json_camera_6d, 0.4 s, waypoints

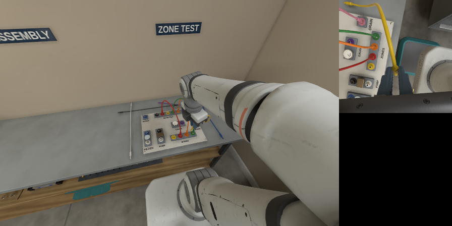R 113 54 521, 18 63 76, 48 62 -63, 10. Base. Head -13 46. Camera 675, 0 -70 -72
{"arm": {"position": [0.113, 0.054, 0.521], "rotation": [0.859, -0.474, 0.191, 0.479, 0.616, -0.626], "gripper": 0.010}, "base": [0.000, 0.000, 0.000], "head": [-0.225, 0.802]}

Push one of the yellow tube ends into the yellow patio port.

{"arm": {"position": [0.049, 0.069, 0.578], "rotation": [0.825, -0.544, -0.152, 0.317, 0.668, -0.673], "gripper": 0.000}, "base": [0.000, 0.000, 0.000], "head": [-0.225, 0.802]}
